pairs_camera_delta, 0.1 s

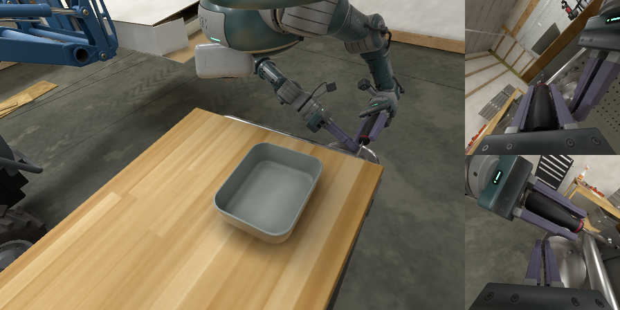R 332 -26 760, 74 67 -11, -46 38 -80, 5. L 330 -41 690, -56 62 -54, -54 22 81, 32. Camera 1395, -14 -71 -69

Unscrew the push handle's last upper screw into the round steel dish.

R: position x=+0 y=-1 z=+0 rotation rx=-0.3 ry=+0.0 rz=+0.1 grip=-4 | L: position x=+1 y=-1 z=+2 rotation rx=-14.7 ry=+17.2 rz=-14.7 grip=-32
